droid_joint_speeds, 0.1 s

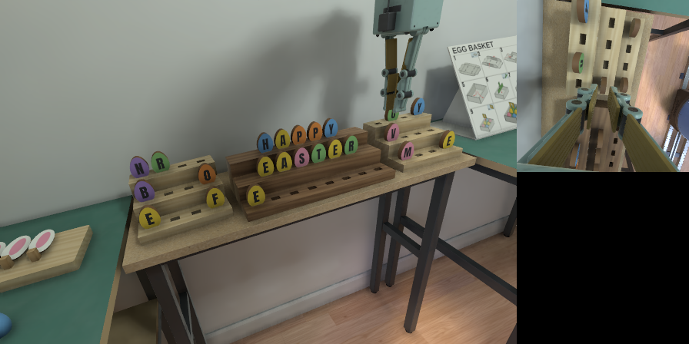R joints 19 51 76 0 53 71, 913 -309 965, 0 0 -100, -100 1 0, 21. Torso joints 143. Base. Camera 370 234 1144, 86 -24 -44, -32 -94 -11

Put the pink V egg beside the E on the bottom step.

[0.00, 0.11, 0.05, 0.00, -0.16, 0.00, 0.88, 0.000, 0.000, 0.000, 0.00]
